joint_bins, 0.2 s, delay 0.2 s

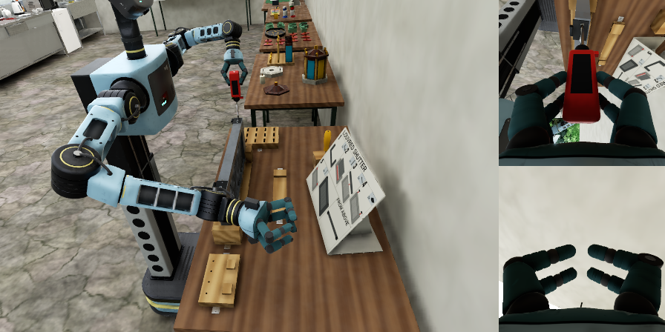R joints -1 89 -27 104 -41 -44 41, 572 -536 389, 94 -34 0, 34 94 0, 13, tips 19 -15 109, 19 15 109, -19 15 109, -19 -15 109. L joints 97 103 -85 130 124 -83 -146, 324 278 420, 4 -54 -84, 100 9 -1, 36, tips 19 26 130, 19 -26 131, -19 -26 131, -19 26 130. Torso joints 801. Base. Camera 548 -986 892, -12 80 -59, 99 10 -8

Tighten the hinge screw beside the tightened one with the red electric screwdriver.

128 128 128 128 128 128 128 29 128 128 128 128 128 128 128 128 128 128 128 128 131 117 135 123 136 119 128 47 128 128 128 128 128 128 128 128 128 128 128 128 128 128 128 128
